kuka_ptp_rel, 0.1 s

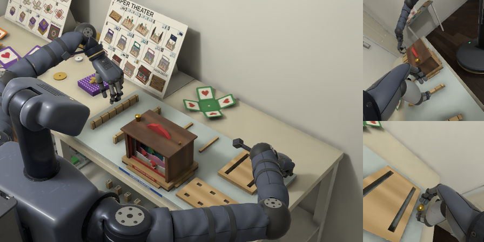R joints 81 45 -97 78 53 -49 57, 691 -290 840, 5 -1 -100, 99 -12 6, 28, tips 15 25 124, 24 68 126, 6 68 126, -10 40 66, -22 39 60. L joints 85 47 -71 64 117 -94 -76, 582 290 992, 0 0 -100, 12 99 0, 27, tips 15 -26 125, 24 -68 126, 6 -68 126, -10 -41 66, -21 -39 60. Torso joints 643. Base. Camera -488 -757 2066, 64 45 -62, 57 -82 -1

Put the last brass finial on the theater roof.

R: GRIP(22.0)
R: SET_thumb({thumb_x 0.0, thumb_y 5.0, thumb_z 0.0})
R: SET_index({index_x -0.2, index_y -5.5, index_z 0.3})
R: SET_middle({middle_x 0.0, middle_y -5.2, middle_z -0.1})
L: PTP_REL {A1 0.00, A2 -0.02, A3 0.00, A4 -0.06, A5 0.00, A6 -0.01, A7 -0.04}
L: GRIP(27.8)
